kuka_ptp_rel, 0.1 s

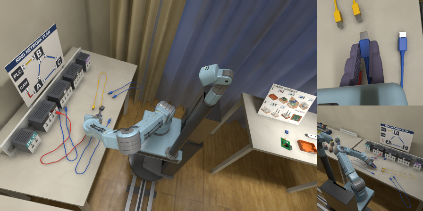R joints -70 63 -58 118 -12 44 -82, 462 63 66, 7 -80 -60, -100 -9 0, 15. Torso joints 485. Base. Camera 195 689 1105, -8 -63 -77, -96 -15 22

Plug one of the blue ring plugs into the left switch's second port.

PTP_REL {A1 -0.48, A2 -0.49, A3 -0.25, A4 -0.31, A5 -1.06, A6 -2.37, A7 -0.46}
GRIP(0.0)
